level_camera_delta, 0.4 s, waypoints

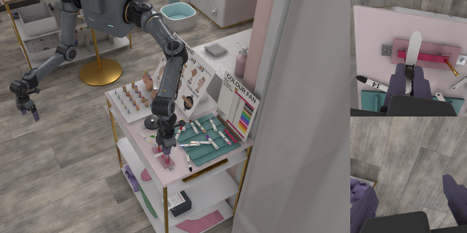R -838 1400 1386, 0 100 0, -86 0 51, 94. L -43 1222 981, -3 100 4, -46 -6 88, 13. Base. Camera 2097, 0 71 70, 100 0 0

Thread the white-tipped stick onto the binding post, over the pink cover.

R500500500 L487500515504422497487 B500500500
